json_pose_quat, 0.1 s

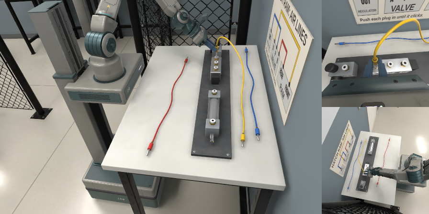R 560 198 973, 74 0 -67, 1 -100 2, 13. Base. Camera 586 -910 1542, -23 73 -64, 97 21 -11
{"arm": {"position": [0.560, 0.198, 0.973], "rotation": [0.006, 0.915, 0.008, 0.403], "gripper": 0.013}, "base": [0.000, 0.000, 0.000]}

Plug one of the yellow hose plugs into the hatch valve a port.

{"arm": {"position": [0.560, 0.198, 0.959], "rotation": [0.004, 0.914, 0.008, 0.406], "gripper": 0.000}}
